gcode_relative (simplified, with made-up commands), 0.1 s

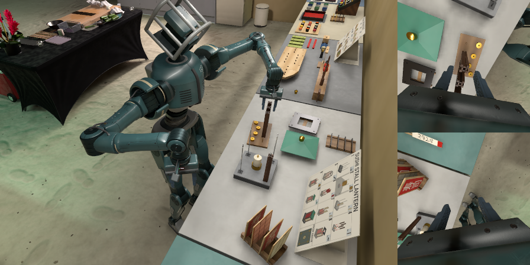R 400 -388 324, -1 0 -100, -70 -71 0, 66. L 370 325 224, 0 0 -100, -93 -36 0, 48. Base. Camera 843 -791 1086, -50 56 -66, 77 64 -4

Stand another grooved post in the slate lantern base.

T2 G91 G1 X0.6 Y-0.3 Z-9.4
